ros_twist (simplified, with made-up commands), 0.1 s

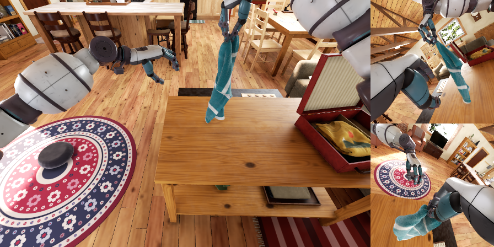R 856 -169 1260, 3 3 -100, 43 90 4, 0, tips 22 48 154, 31 63 155, 7 61 154. L 823 73 1123, 25 -48 -84, -42 72 -55, 63, tips 21 -16 153, 30 -99 155, 6 -100 155. Base. Head 0 45. Camera 195 0 1448, 71 0 -71, 0 -100 0

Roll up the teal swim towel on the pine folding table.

right_twist: {linear: {x: -0.053, y: -0.005, z: 0.004}, angular: {x: -0.03, y: -0.04, z: 0.43}}
right_gripper: {position: 0.000}
right_thumb: {thumb_x: 0.000, thumb_y: 0.000, thumb_z: 0.000}
right_index: {index_x: 0.000, index_y: 0.000, index_z: 0.000}
right_middle: {middle_x: 0.000, middle_y: 0.000, middle_z: 0.000}
left_twist: {linear: {x: -0.048, y: -0.012, z: -0.062}, angular: {x: -0.20, y: -0.12, z: -0.44}}
left_gripper: {position: 0.063}
left_thumb: {thumb_x: 0.000, thumb_y: 0.000, thumb_z: 0.000}
left_index: {index_x: 0.000, index_y: 0.000, index_z: 0.000}
left_middle: {middle_x: 0.000, middle_y: 0.000, middle_z: 0.000}
cmd_vel: {linear: {x: 0.000, y: 0.000}, angular: {z: 0.00}}
head: {pan: 0.00, tilt: 0.00}
